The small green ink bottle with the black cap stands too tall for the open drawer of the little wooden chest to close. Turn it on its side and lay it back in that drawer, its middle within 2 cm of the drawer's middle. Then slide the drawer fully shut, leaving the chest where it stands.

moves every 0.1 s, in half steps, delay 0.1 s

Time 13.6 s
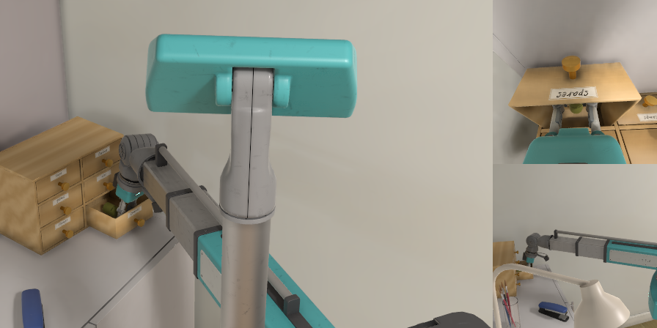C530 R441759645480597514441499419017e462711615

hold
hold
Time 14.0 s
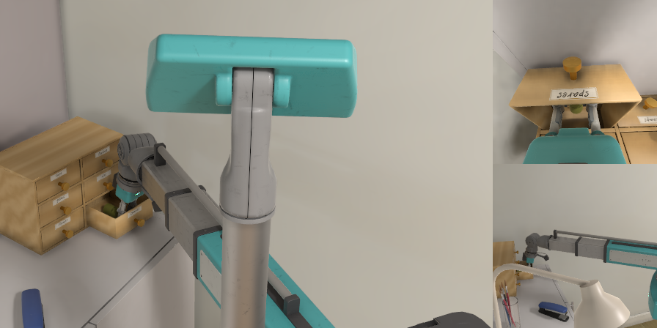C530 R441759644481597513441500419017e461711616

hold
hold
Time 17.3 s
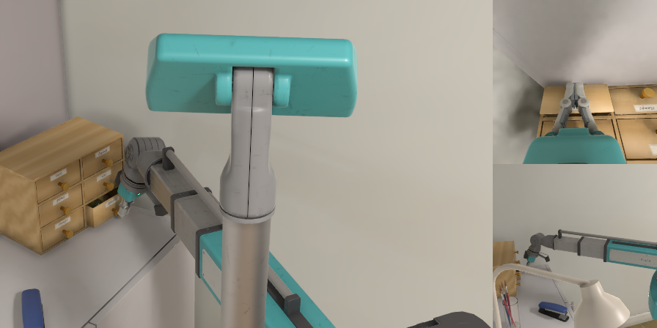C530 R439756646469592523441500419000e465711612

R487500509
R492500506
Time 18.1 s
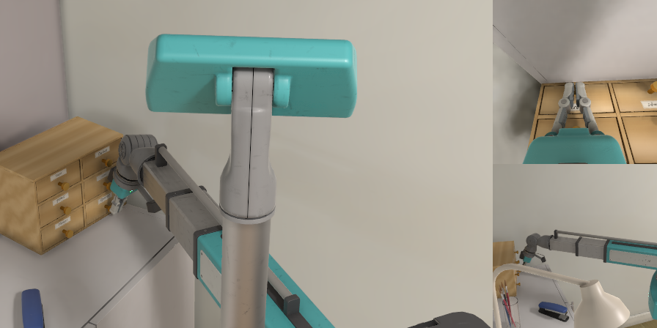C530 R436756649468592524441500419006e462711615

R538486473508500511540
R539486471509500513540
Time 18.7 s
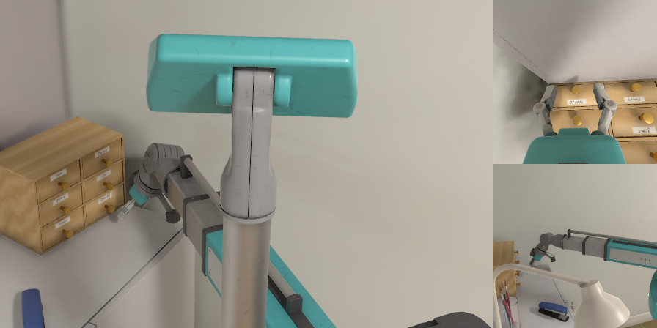C530 R446753641458585530441500419058e475711604

R504498498
hold
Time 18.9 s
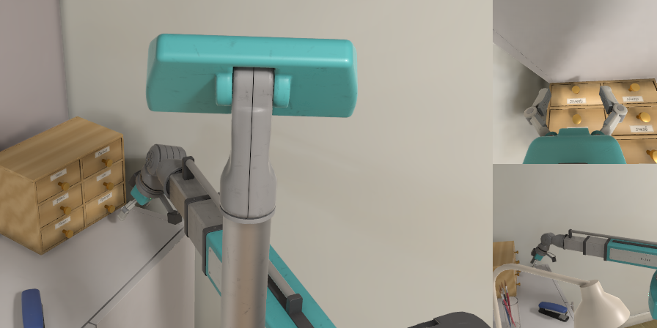C530 R446753641457585531441500419070e477711603

hold
hold
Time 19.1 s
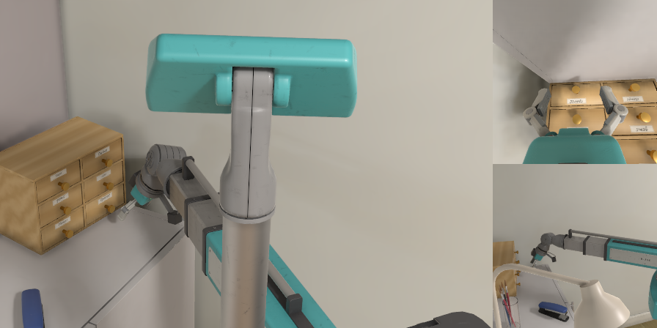C530 R446753641457585531441500419070e477711603

hold
hold
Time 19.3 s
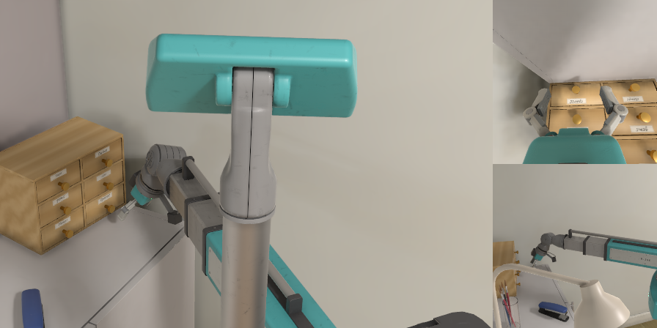C530 R446753641457585531441500419070e477711603

hold
hold
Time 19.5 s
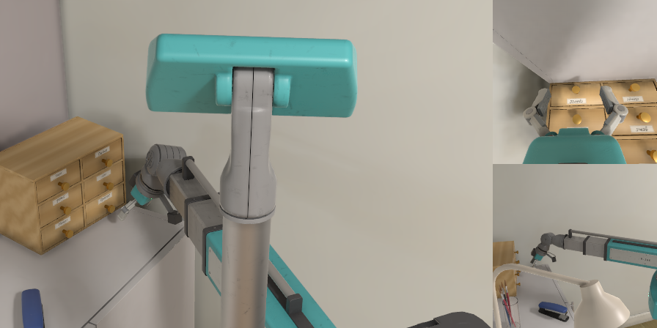C530 R446753641457585531441500419070e477711603

hold
hold
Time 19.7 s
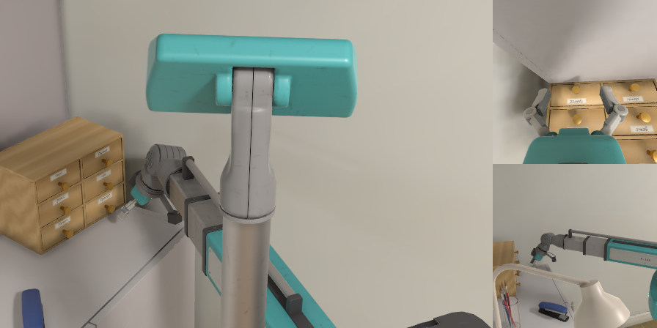C530 R446753641457585531441500419070e477711603

done
